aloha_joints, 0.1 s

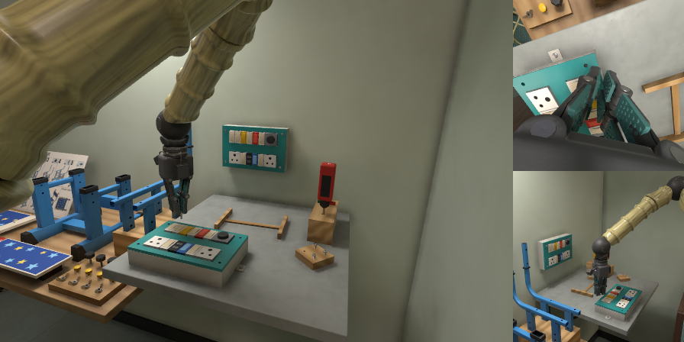R joints 134 22 45 117 -58 -55 0, 622 -32 100, 0 -1 -100, 92 -38 0, 8. Torso joints 582. Base. Camera 104 -576 394, 84 48 -25, 50 -87 3
[2.344, 0.380, 0.783, 2.038, -1.010, -0.956, 0.001, 0.07, 0.582, 0.000, 0.000, 0.000]

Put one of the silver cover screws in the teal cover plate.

[2.333, 0.322, 0.799, 2.036, -1.004, -0.918, 0.105, 0.05, 0.582, 0.000, 0.000, 0.000]
